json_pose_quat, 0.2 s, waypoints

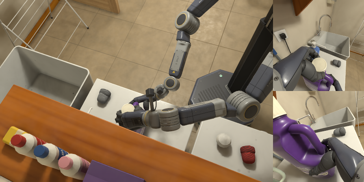R 707 112 90, 62 62 -48, 71 -70 1, 81, tips 15 -6 125, 21 90 126, 4 90 126, -12 89 122, -28 89 109. L 731 141 281, 2 -64 -77, -100 2 -3, 50, tips 15 -14 124, 20 -79 125, 4 -79 125, -12 -74 121, -28 -76 109. Camera 733 517 1214, -6 -43 -90, -92 37 -11
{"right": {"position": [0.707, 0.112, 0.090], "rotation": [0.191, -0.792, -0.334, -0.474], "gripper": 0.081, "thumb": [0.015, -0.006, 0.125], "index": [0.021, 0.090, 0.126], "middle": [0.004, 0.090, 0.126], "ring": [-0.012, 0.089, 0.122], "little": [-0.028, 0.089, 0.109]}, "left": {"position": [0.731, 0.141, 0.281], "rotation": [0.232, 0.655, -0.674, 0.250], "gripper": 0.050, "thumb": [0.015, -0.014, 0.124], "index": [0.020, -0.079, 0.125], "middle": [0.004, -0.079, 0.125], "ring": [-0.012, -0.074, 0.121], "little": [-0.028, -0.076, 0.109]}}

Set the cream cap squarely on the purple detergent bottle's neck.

{"right": {"position": [0.707, 0.111, 0.090], "rotation": [0.190, -0.796, -0.329, -0.470], "gripper": 0.067, "thumb": [0.016, 0.021, 0.127], "index": [0.020, 0.070, 0.125], "middle": [0.004, 0.079, 0.124], "ring": [-0.013, 0.083, 0.121], "little": [-0.028, 0.090, 0.109]}, "left": {"position": [0.730, 0.139, 0.281], "rotation": [0.231, 0.658, -0.672, 0.250], "gripper": 0.038, "thumb": [0.015, -0.013, 0.124], "middle": [0.004, -0.080, 0.125], "ring": [-0.013, -0.075, 0.121], "little": [-0.028, -0.077, 0.109]}}
